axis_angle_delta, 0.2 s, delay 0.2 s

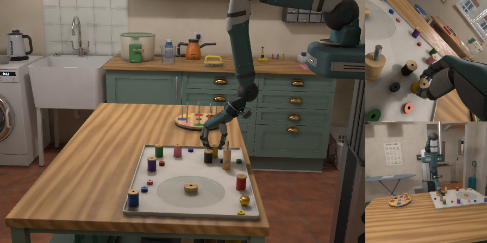R 464 54 910, 0 0 -100, 100 9 0, 25, tips 15 24 125, 24 64 126, 7 66 126. Base. Camera 399 1516 1469, 12 -94 -31, -99 -13 2

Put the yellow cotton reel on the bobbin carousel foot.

position: 0.0 -0.1 0.9; gripper: 0.9; thumb: 0.1 1.2 -0.3; index: -0.1 -0.4 -0.2; middle: 0.0 -0.4 -0.2
base: 0.0 0.0 0.0
